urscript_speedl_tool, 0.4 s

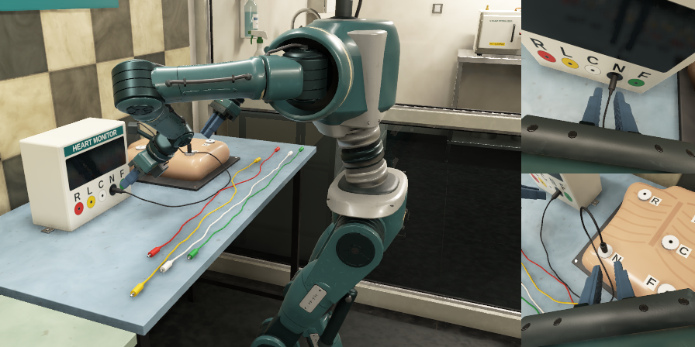R -165 397 1443, -60 75 -27, -44 -3 90, 20. L -340 454 1171, -69 70 20, 29 1 96, 20. Base. Camera 538, 0 35 94, 100 -1 0

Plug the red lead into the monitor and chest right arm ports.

speedl(in_tool([-0.147, 0.055, -0.127, 0.00, -0.85, -0.49]), a=5) # right
rq_move(210) # right
speedl(in_tool([-0.052, -0.077, -0.104, 0.63, 0.00, -0.63]), a=5) # left
rq_move(210) # left
set_base([0.000, 0.000, 0.000])
